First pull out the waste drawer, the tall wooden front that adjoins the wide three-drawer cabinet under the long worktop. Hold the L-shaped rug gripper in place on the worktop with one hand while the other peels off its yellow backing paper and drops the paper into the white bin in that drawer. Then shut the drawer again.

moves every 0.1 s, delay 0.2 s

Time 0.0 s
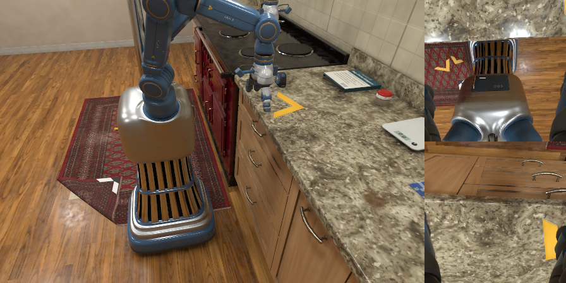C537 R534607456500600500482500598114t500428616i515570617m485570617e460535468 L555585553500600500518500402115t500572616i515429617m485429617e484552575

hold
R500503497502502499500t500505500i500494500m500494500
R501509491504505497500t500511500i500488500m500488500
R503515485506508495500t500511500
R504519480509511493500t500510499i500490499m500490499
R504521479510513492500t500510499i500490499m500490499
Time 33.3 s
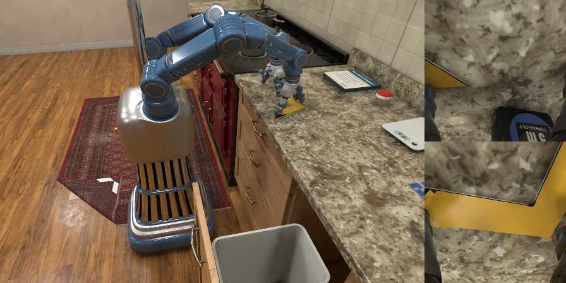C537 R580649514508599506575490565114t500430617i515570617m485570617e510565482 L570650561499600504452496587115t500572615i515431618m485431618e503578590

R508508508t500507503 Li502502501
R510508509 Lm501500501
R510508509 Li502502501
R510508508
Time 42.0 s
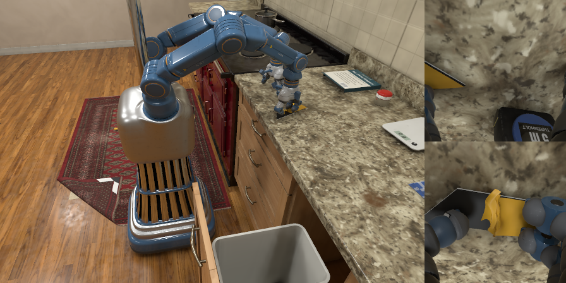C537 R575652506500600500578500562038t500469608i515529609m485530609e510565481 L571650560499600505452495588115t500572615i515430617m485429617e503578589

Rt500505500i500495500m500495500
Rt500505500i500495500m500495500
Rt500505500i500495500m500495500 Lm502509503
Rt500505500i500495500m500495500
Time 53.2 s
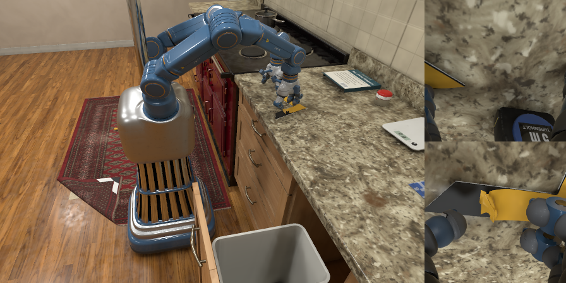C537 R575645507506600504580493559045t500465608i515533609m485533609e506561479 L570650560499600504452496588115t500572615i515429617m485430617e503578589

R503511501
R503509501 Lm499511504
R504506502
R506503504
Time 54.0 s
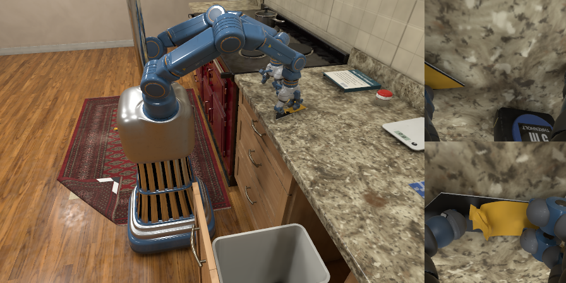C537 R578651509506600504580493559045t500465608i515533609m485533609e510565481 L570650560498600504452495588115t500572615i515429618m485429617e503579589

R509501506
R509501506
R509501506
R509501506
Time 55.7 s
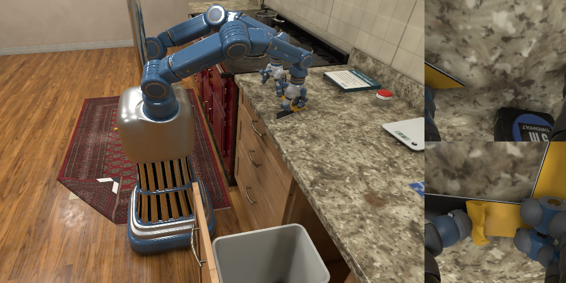C537 R584651513502600502581497559033t500471608i515527609m485526610e515571487 L570650560499600505452495588115t500572615i515429617m484430617e503578589

R499501499t500505500i500495500m500495500
Rt500505500i500495500m500495500
R500501499t500505500i500495500m500495500
R499501499t500505500i500495500m500495500
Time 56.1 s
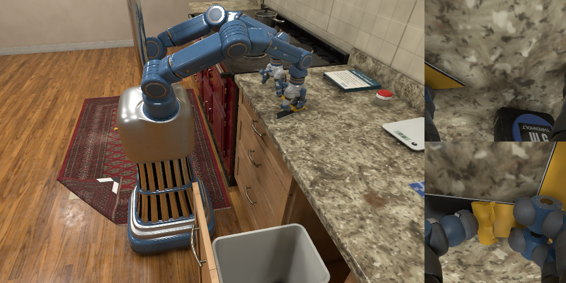C537 R583652513502600501581498559023t500476608i515522609m485522610e514571487 L570650560499600505452495588115t500572615i515429618m484430617e503578589

R499501499t500505500i500495500m500494500 Lm500508504
R499501499t500505500i500495500m500494500
R499501499t500505500i500495500m500494501
Rt500505500i500494502m500493502
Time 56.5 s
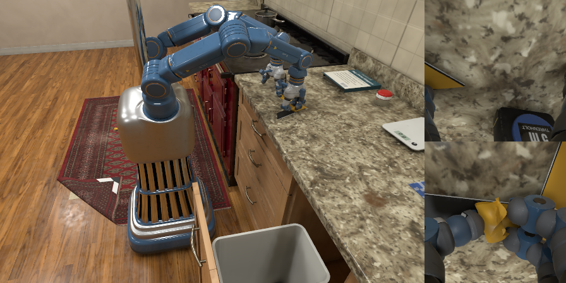C537 R582652512502600501581498559013t500481608i515517610m485516610e514570486 L570650560499600505452495588115t500572615i515429618m485430618e503578589

R500501499t500506499i500493502m500493501
Rt500506499i500493501m500493499
Rt500506499i500493499m500494498 Lm500507502
Rt500505500 Li500503501
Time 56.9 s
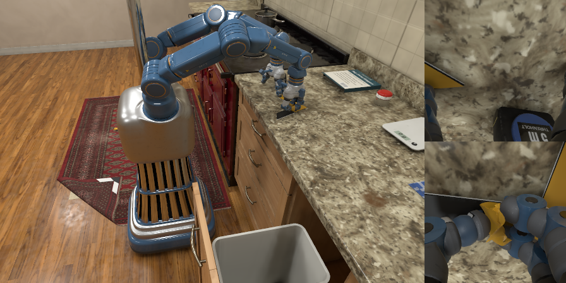C537 R582651512502600501581498559001t500487608i515511612m485510612e514570486 L570650560499600505452496588115t500572615i515429618m485430618e503578589

Rt500505500i500496499m500497499
Rt500505500i500496499m500496499
Rt500500499i500496498
Rt500501499i500498499m500499500 Li500503501
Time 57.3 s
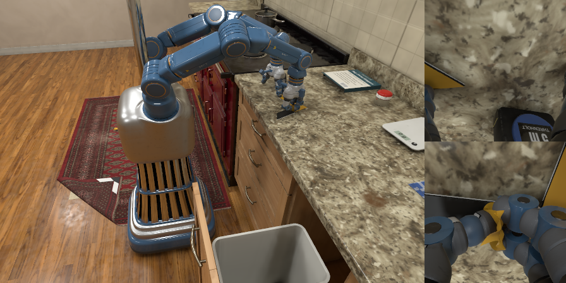C537 R582652512502600501581498559000t500490609i515507612m485507611e514570486 L570650560499600505452495588115t500572615i515429617m485430617e503578589

Rt500508494i500494495m500494495
Rt500514488i500490491m500490491
Rt500517483i500486487m500486487
R501498501t500516484i499487488
R502496503500500499500t500515485
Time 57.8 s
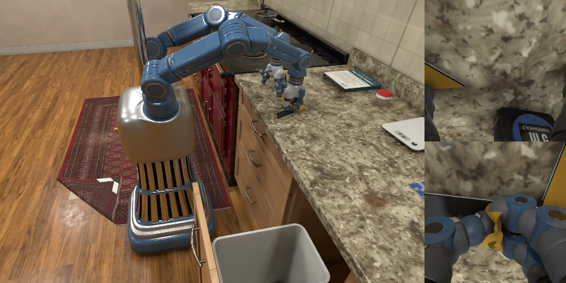C537 R582652512502600501581498559000t500492608i516505610m485506611e514570486 L570650560499600505452495588115t500572615i515429617m485430617e503578589

R504493505500500497500t500513487
R505493505501500497500
R503495503t500511489
Rt500509492i494494495 Lm501507503
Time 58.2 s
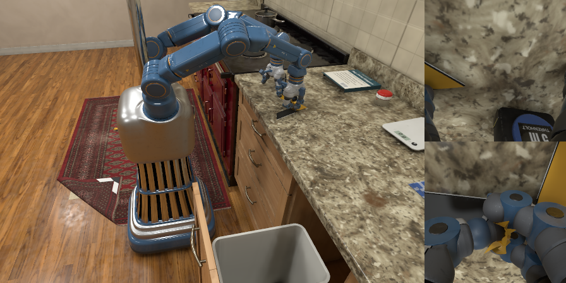C537 R583649513504600501581496559000t500498603i520500606m481502607e513568486 L570650560499600505452495588115t500572615i515429617m485430617e503578589

R501500501
Li500504502
Rt500507494i495495496
Rm505491493
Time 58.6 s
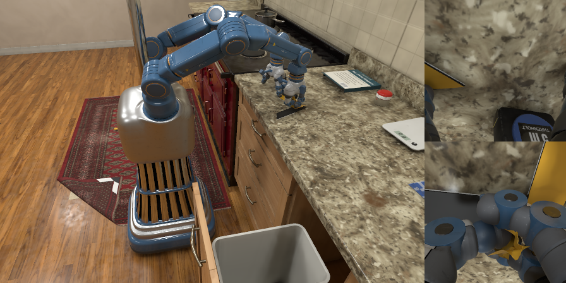C537 R583648514505600502581495559000t500501601i520497603m480501606e513568486 L570650560499600505452495588115t500572615i515429617m485429617e503578589

Rt500507494
Lm500507504
Rm506492492
hold
Ri494495495
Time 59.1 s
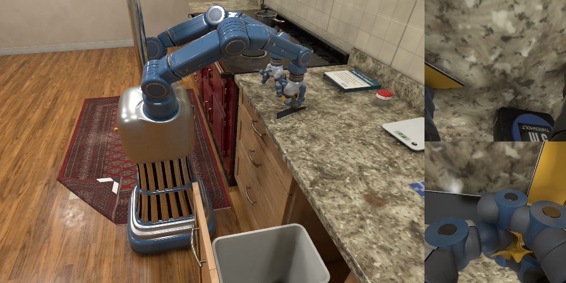C537 R583648514505600502581495559000t500504601i521497604m479499606e513568486 L570650560499600505452495588115t500572615i515429617m485430618e503578589

Lm500506502
hold
Rm506493494 Lm500505501
Lm500504500
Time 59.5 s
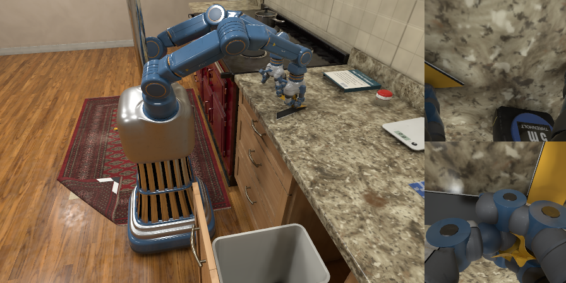C537 R583648514505600502581495559000t500505600i520495602m479498604e513568486 L570650560499600505452496588115t500572615i515430618m485431619e503578589

Li499503501
Rt500503496 Lm500503499
R502497501500499500500m506494494 Li499502501
R503493503501497499500
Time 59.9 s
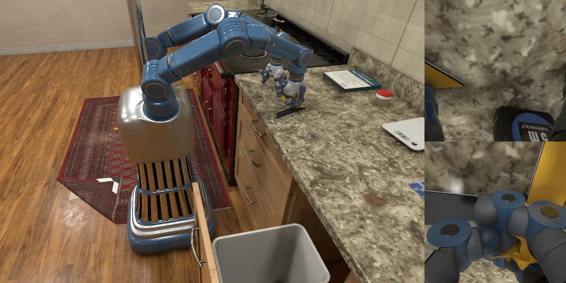C537 R583649514505600502581495559000t500505599i520495602m479497604e513568486 L570650560499600505452496588115t500572615i515430618m485429617e503578589

R504489506503496499500
R504486507504495500500
R504484508505494500500i495497497 Lm500507503
R503484507505493499500
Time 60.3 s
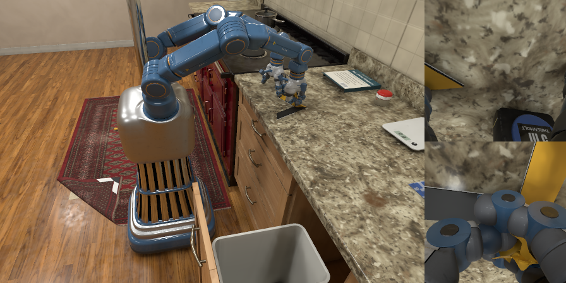C537 R584645515506600505578492562000t500505599i520495602m479497604e512568486 L570650560498600504452495588115t500572615i515429617m485428615e503579589

R501484507504493499500 Lm501507504
R499483508504494500500
R498484509504494500500 Lm501508504
R497485509504494500500 Lm501508504
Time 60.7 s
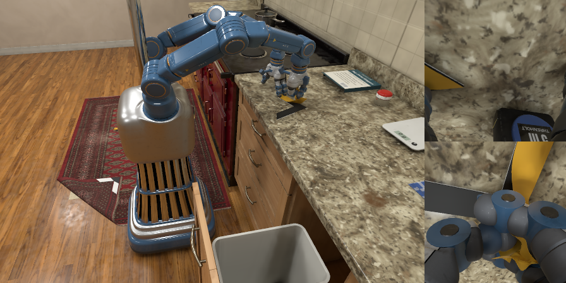C537 R585637519506599512571487569000t500505599i520495602m479497604e511566485 L570650560498600504452495588115t500572615i515429617m484428616e503579589

R495486510504494499500
R494487510505494499500 Li500503501m501508504
R493488511505494500500
R493488511505493500500
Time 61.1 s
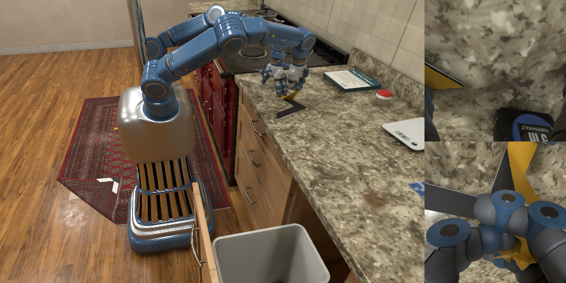C537 R583631523506598519564482575000t500505599i520495602m479497604e509564484 L570650560498600504452495588115t500572615i515430617m485429617e503579589

R494490510504494500500
R496492508503495500500
R498496504502497500500
Li500502501
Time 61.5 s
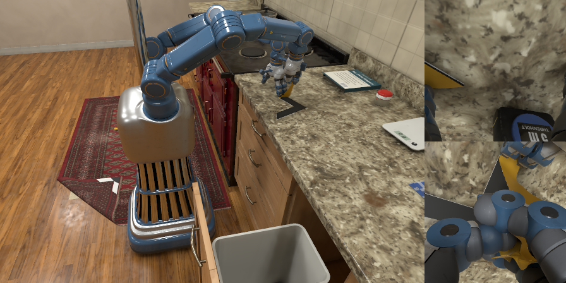C537 R580626527504597526557477579000t500505599i520495602m479497604e508562483 L570650560499600504452495588115t500572615i515430617m485429618e503578589

R501500500501500500500 Li500502502
hold
hold
hold
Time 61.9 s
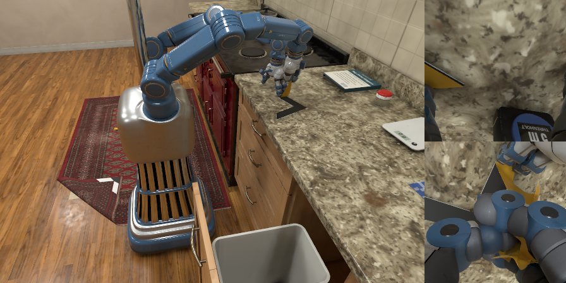C537 R579625528504596527556475579000t500505599i520495602m479497604e508562482 L570650560499600505452495588115t500572615i515430618m485429617e503578589

hold
Li499501500
R501502501
R502504502 Li499500499
R504506503 Li499498498
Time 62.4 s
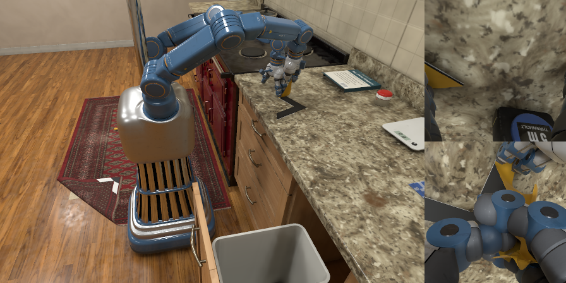C537 R580625528504596528556475579000t500505599i520495602m479497604e508562482 L570650561499600504452496588115t500572615i515431619m485429618e503578589

R505508505e505507501 Li499497497m501507502
R504508505e505507501 L498508500i499496496
R504508503 L498503500
R503505503 L498497501i499498496
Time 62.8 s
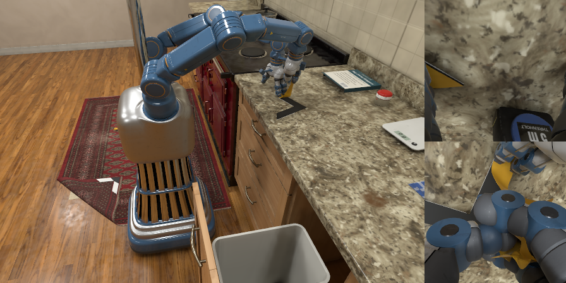C537 R581627530504596528556475579000t500505599i520495602m479497604e510564483 L570650560498600504452496588115t500572615i515431619m485429617e503578589

L497493502i500500496
L497489502i500500499m500505502
L498486502i501500501m499498499
L498488502i501500502m499495498
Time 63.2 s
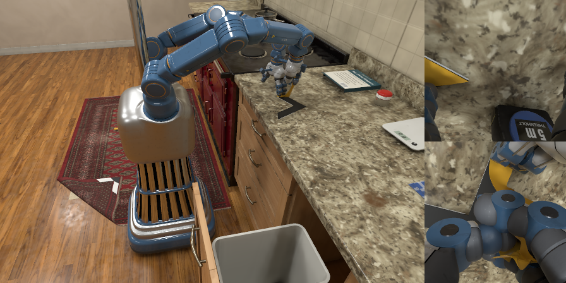C537 R582629531504596527556475579000t500505599i520495602m479497604e510565483 L570648561496600507452492588115t500572615i515430615m486435619e503578588

L499494501i500500502m499494498
hold
hold
Lm500499500
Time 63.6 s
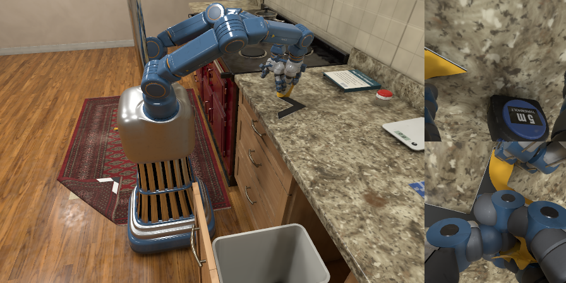C537 R582629531504596527556475579000t500505599i520495602m479497604e510565483 L569644562496600508452491587115t500572615i515429616m485431618e502576588

hold
hold
R498499500
hold
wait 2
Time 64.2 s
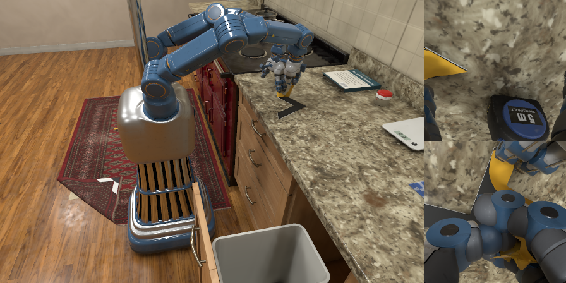C537 R581629531504596528556475579000t500505599i520495602m479497604e510565483 L569644562496600508452491587115t500572615i515429617m485429618e502576588

L492498494498501495500t500496501i500506501m500505500
L484496488497502491500t500488501i500511501m500511500
L476494484495502487500t500487500i500512500m500511499e477465521
L471494480494503485500t500489499i500510499m500510499
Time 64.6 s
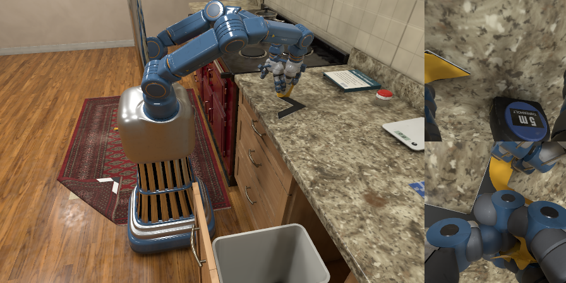C537 R582629531504596528556475579000t500505599i520495602m479497604e510565483 L566643559502600506453496588112t500568616i515434618m485434618e498570591

L469493478494504484500t500491499i500510499m500510499
L469494477494504483500t500490500i500511500m500511500
L471494477494503483500t500494501i500504501m500505501
L474495475493503484500t500499500i500501500m500501500
